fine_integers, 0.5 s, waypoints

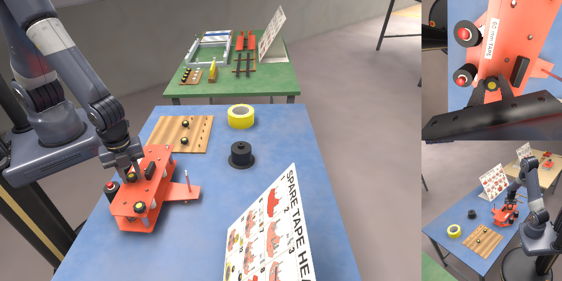R 198 -322 110, 0 0 -100, 98 -19 0, 30. Base. Camera 159 -918 625, 38 70 -61, 84 -53 -9
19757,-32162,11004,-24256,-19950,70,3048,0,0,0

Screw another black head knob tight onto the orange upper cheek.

19784,-32202,10971,-30000,-9261,56,0,11,-2,0
